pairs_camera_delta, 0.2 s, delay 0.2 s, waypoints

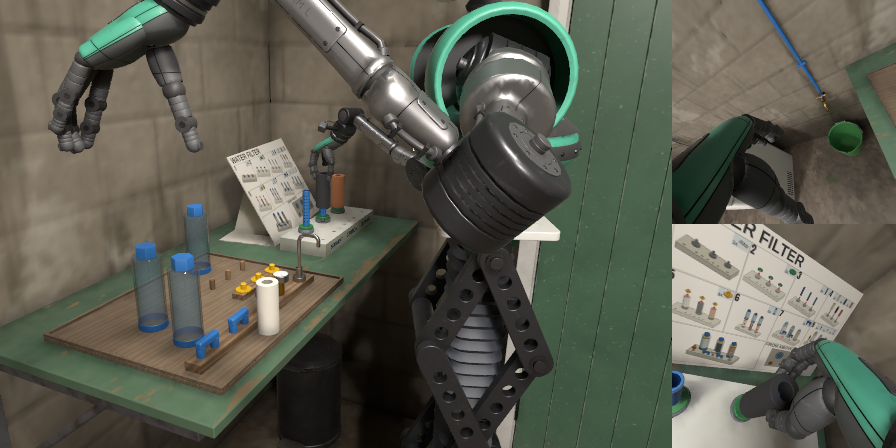R -43 -152 1651, -2 96 29, -72 -22 66, 38, tips 15 19 124, 23 71 126, 6 72 126, -10 43 55, -22 42 51. L -204 -87 534, -1 95 30, 100 3 -7, 96, tips 15 12 123, 21 -106 124, 4 -106 125, -13 -107 122, -28 -104 102. Base. Camera 542, 1 -95 -30

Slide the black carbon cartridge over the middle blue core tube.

R: position x=+0 y=+22 z=+7 rotation rx=+0.2 ry=-0.4 rz=-0.5 grip=-15 thumb thumb_x=+0 thumb_y=+15 thumb_z=-3 index index_x=-1 index_y=-7 index_z=-2 middle middle_x=+1 middle_y=-9 middle_z=-3 ring ring_x=+0 ring_y=+0 ring_z=+0 little little_x=+0 little_y=+0 little_z=+0 | L: position x=+0 y=+0 z=+0 | base forward=+0 left=+0 turn_left=-0.1
